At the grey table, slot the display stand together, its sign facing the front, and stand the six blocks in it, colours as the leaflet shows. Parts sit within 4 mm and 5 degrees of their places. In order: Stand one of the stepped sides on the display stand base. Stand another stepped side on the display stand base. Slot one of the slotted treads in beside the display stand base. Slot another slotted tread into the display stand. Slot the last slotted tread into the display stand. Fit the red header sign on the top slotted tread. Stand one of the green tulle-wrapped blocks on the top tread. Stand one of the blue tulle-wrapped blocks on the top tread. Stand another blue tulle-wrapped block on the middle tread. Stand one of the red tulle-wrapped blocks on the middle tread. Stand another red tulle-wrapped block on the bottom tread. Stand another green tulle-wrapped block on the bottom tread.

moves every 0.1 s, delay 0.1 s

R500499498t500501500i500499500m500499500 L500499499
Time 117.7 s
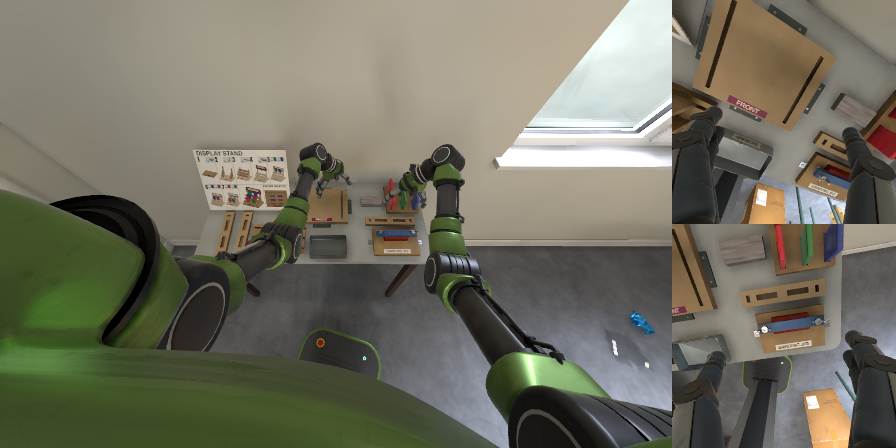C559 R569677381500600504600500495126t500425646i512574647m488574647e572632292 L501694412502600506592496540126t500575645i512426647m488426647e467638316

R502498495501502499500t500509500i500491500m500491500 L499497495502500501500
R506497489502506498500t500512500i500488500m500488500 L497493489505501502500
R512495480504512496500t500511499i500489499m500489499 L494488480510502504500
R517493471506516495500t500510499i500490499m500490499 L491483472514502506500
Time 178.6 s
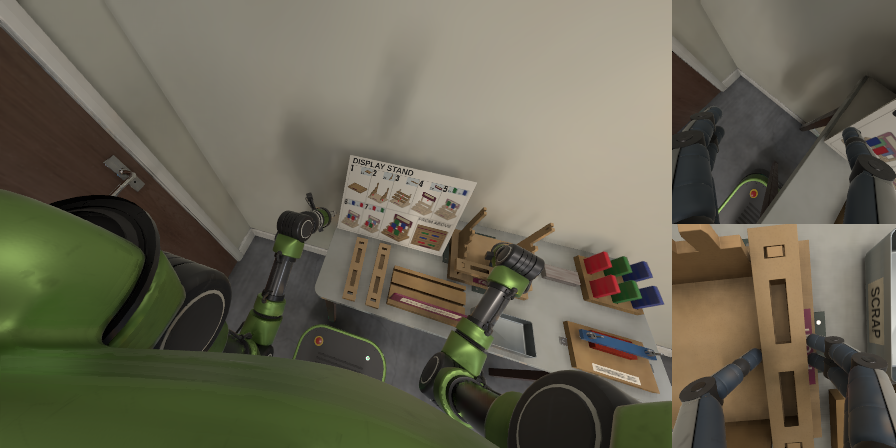C559 R640691316526596490470498405050t500466645i512534647m488534647e569658238 L484676362482582554595500531126t500575645i512426647m488426647e451657248

hold
Rt500499500
R497493500
R494482501
R488475502500498500500
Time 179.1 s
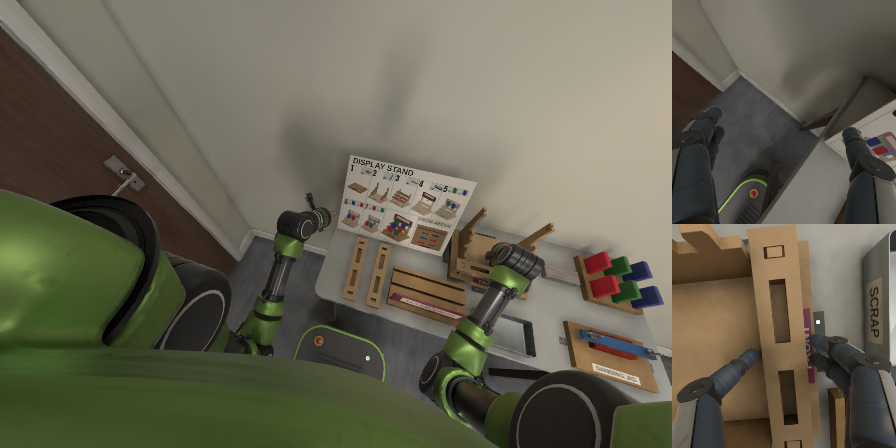C559 R639690316526596490470498405055t500463645i512536647m488536647e569658238 L484676362482582554595500531126t500575645i512426647m488426647e451657248

R480474501500494500500
R470479499500489500500
R461485497500483500500
R454490496500479500500
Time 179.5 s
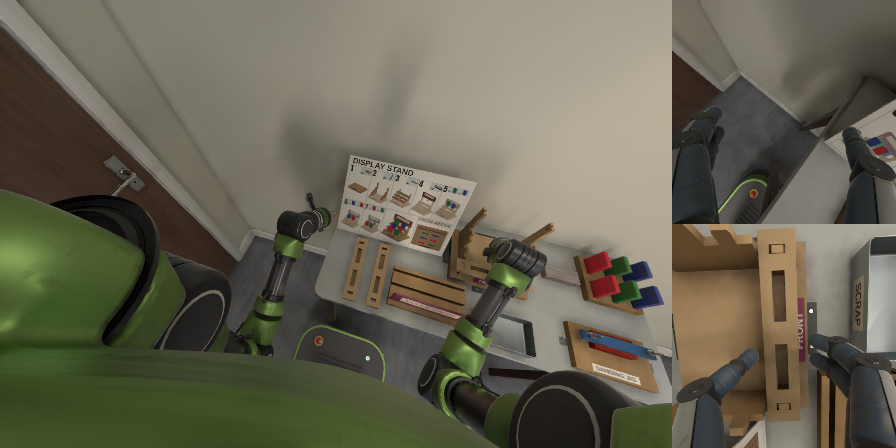C559 R632682316527596493478499402055t500463645i512536647m488536647e568658237 L484676362482582554595500531126t500575645i512426647m488426647e451657248

R450492496500477501500
R448493496500476501500
R448493496500476501500
R448493496501475500500
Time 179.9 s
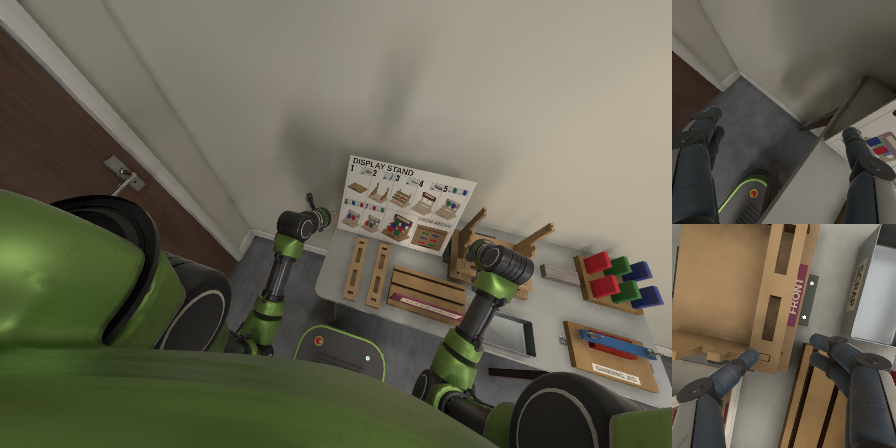C559 R616679315528596500504498400055t500463645i512536647m488536647e562658230 L484676362482582554595500531126t500575645i512426647m488426647e452657248

R448493496501475500500
R448494497500476501500
R449495499500476501500
R450498502500476501500
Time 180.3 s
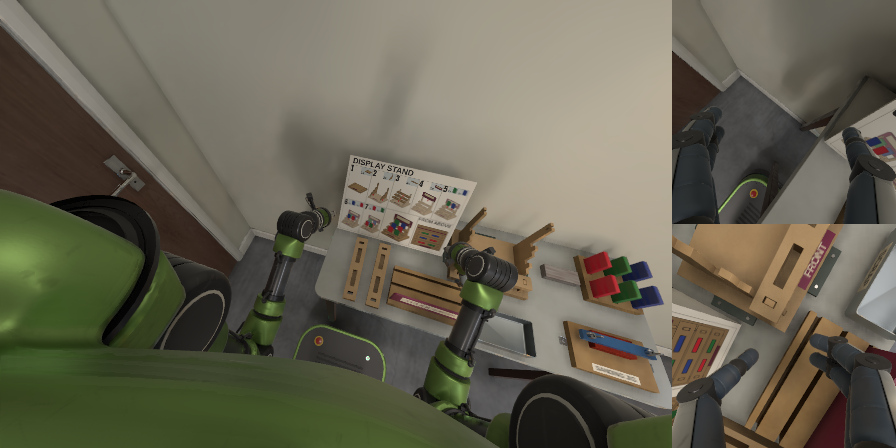C559 R599677314527596508532499405055t500463645i512536647m488536647e558658222 L484676362482582554595500531126t500575645i512426647m488426647e452657248

R451501507500475501500
R453504511500475501500
R454507515500475501500
R455509519501476501500
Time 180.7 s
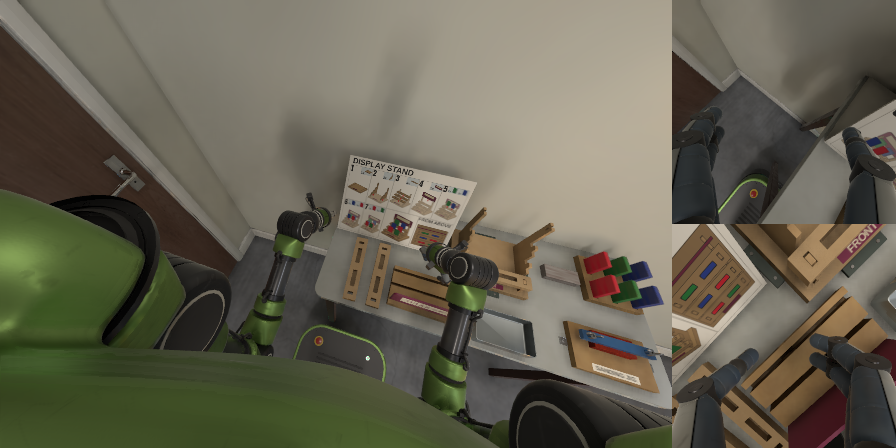C559 R583678317523596515557499418055t500463645i512536647m488536647e558658218 L484676362482582554595500531126t500575645i512426647m488426647e452657248

R456510521501476501500
R456510522501476501500
R456509521500475501500
R456510521500475501500
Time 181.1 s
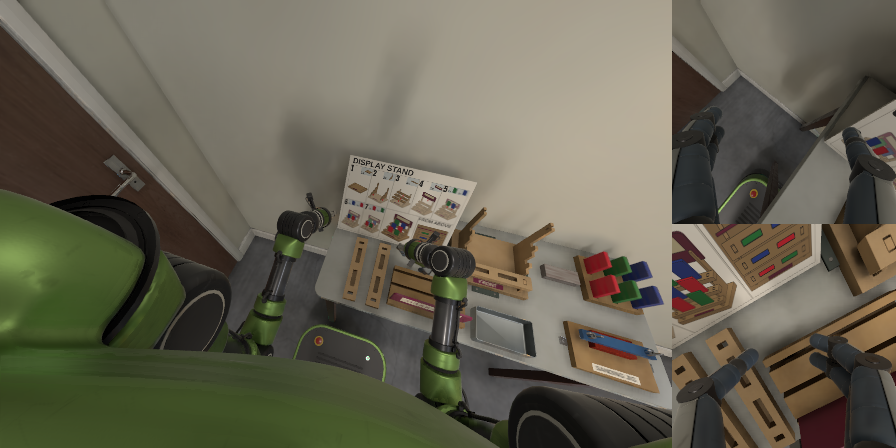C559 R568681324518596521578499437055t500463645i512536647m488536647e560658221 L484676362482582554595500531126t500575645i512426647m488426647e452657248

R457510521500476501500
R460510520501478501500
R465509518501480501500
R474510513501485501500
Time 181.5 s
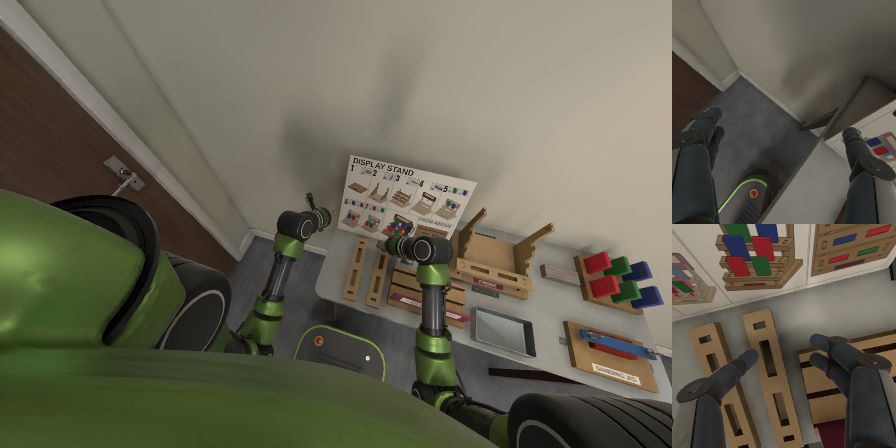C559 R554685331512596525592499460055t500463645i512536647m488536647e561658227 L484676362482582554595500531126t500575645i512426647m488426647e452657248

R484511508500491501500
R493511504500495500500
R497508502
hold
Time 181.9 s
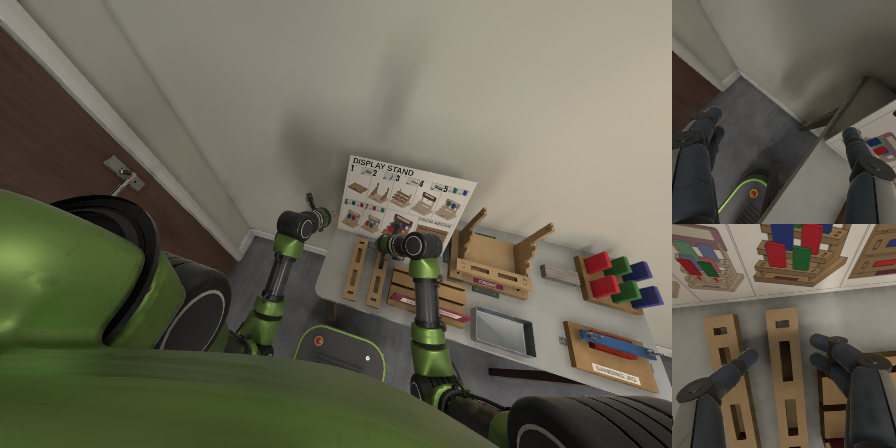C559 R548688334509596526596499471055t500463645i512536647m488536647e562658231 L484676362482582554595500531126t500575645i512426647m488426647e452657248

hold
hold
R500500499
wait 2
R501508500t500502500i500498500m500498500
R501515501t500506499i500495499m500495499
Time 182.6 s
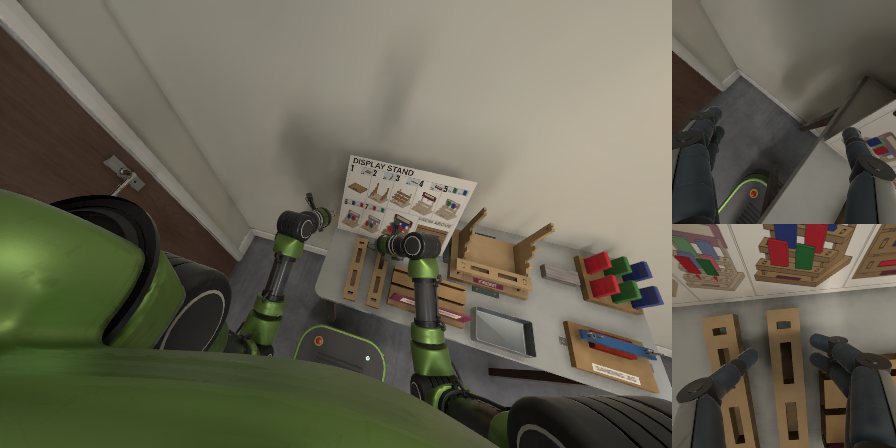C559 R548689334508596527596500471055t500463645i512536647m488536647e561658231 L484676362482582554595500531126t500575645i512426647m488426647e452657248

R501522502t500502500i500498500m500498500
R501523502t500499500m500501500
R501521502i500501500
R501516501i500501500
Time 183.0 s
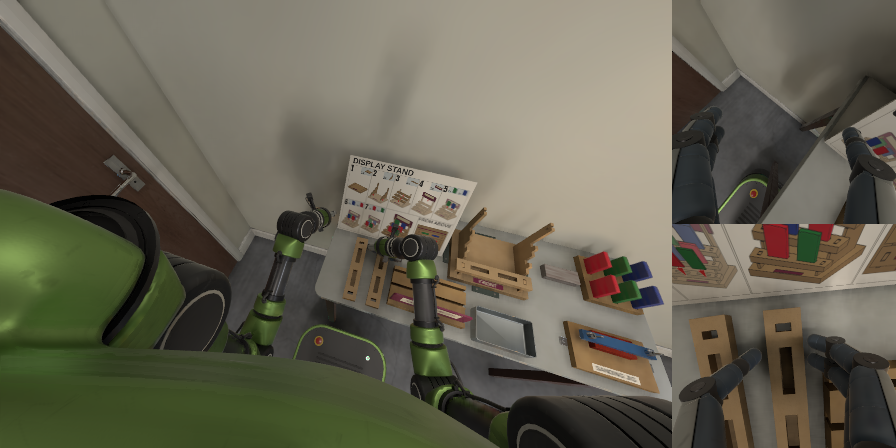C559 R548695335508596526596499471050t500466645i512534647m488533647e562658231 L484676362482582554595500531126t500575645i512426647m488426647e452657248

R500509500
hold
R500502499
R500502499500500501500
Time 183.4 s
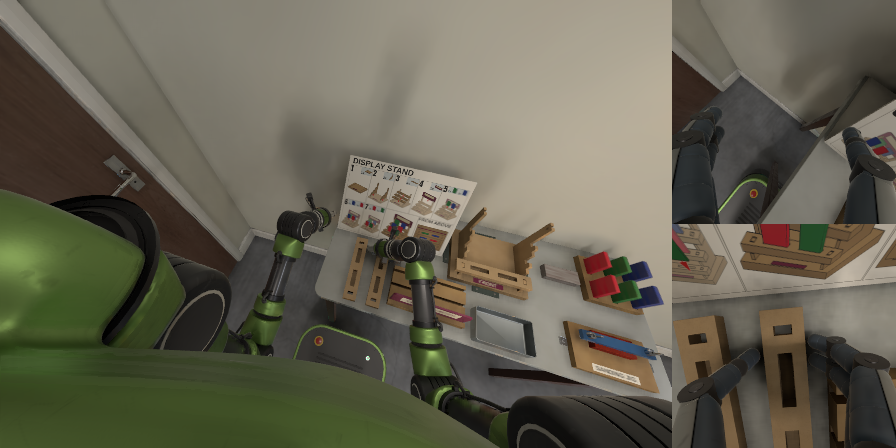C559 R548699336509596526596499471053t500464645i512534647m488535646e562658231 L484676362482582554595500531126t500575645i512426647m488426647e452657248

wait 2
Rm500500501
Rt500505500i500495500m500495500
hold
Ri500495500
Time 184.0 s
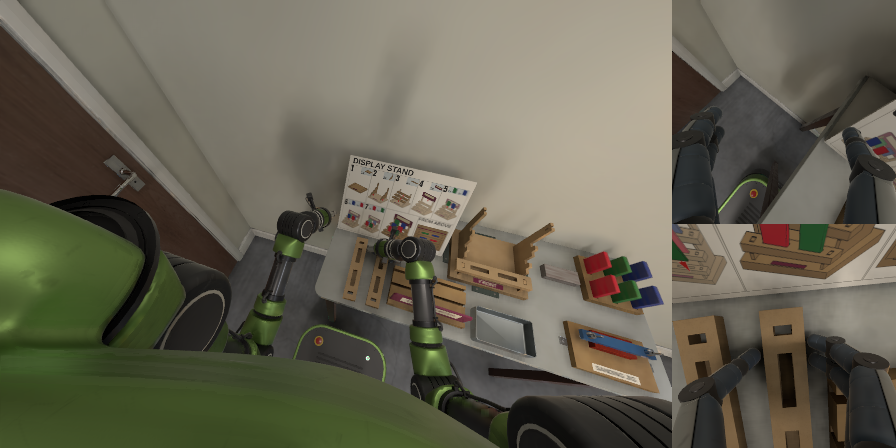C559 R549699336509596526596499471049t500467645i512532647m488534646e562658231 L484676362482582554595500531126t500575645i512426647m488426647e452657248

Rt500505500i500495500
Rt500505500i500495500
Rt500500501i500499500m500500501
Rt500510497i500491498m500491499
Rt500522492i500482495m500482497
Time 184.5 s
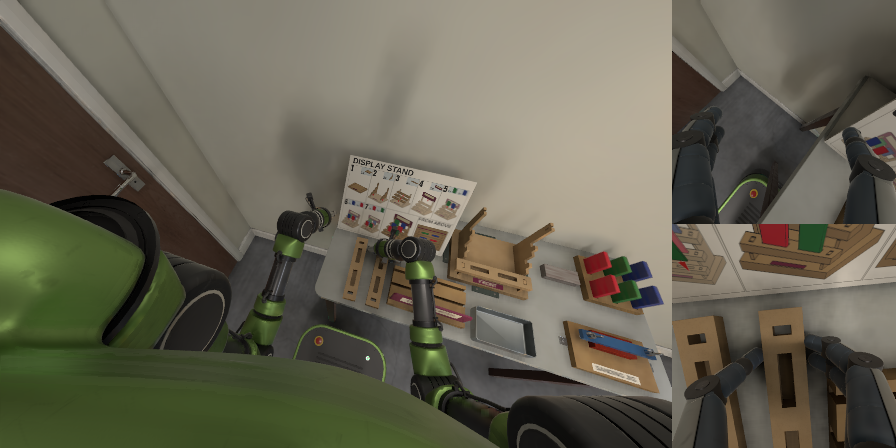C559 R549699336509596526596499471045t500470646i512530647m488534646e562658231 L484676362482582554595500531126t500575645i512426647m488426647e452657248

Rt500530487i500475492m500474494
Ri500474491m500480495
R500495499i500472490m500478494
R500485499t500527489i500471490
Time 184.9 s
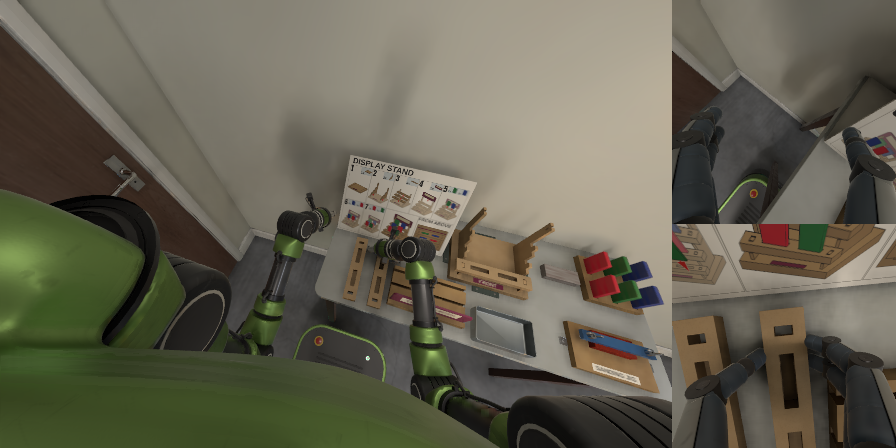C559 R549699336508596526596499471038t500474644i512530647m488530645e562658231 L484676362482582554595500531126t500575645i512426647m488426647e452657248

R500472500501503501500
R499461500501508500500
R499455499500514500500
R499450499500519500500
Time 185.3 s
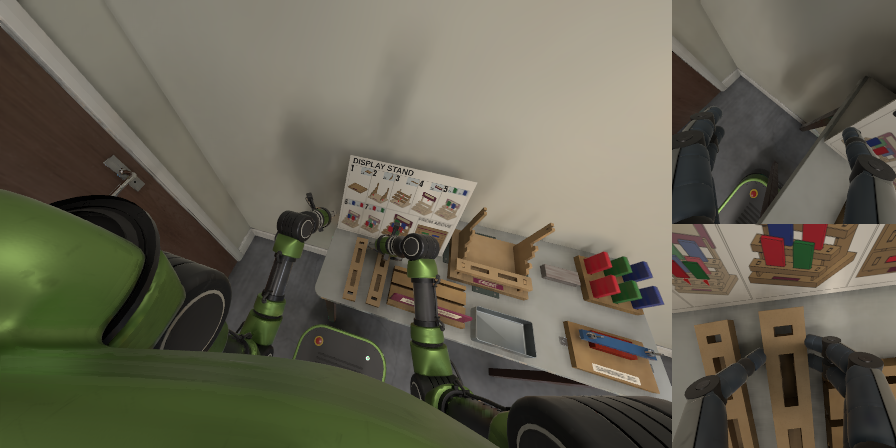C559 R549691336509596527594500466038t500474644i512529647m488530646e561658231 L484676362482582554595500531126t500575645i512426647m488426647e452657248

R502450498500522500500
R508453497500524500500
R519460495500524500500
R533468493500525500500
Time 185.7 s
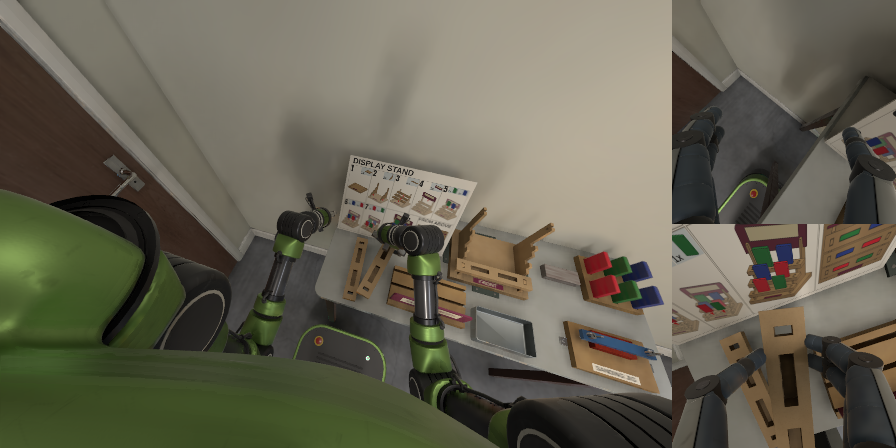C559 R550675335516596524583500444038t500474644i512529647m488530646e561658234 L484676362482582554595500531126t500575645i512426647m488426647e452657248

R547479491500524500500
R558489488500523500500
R565496487499522500500
R568499486499522500500
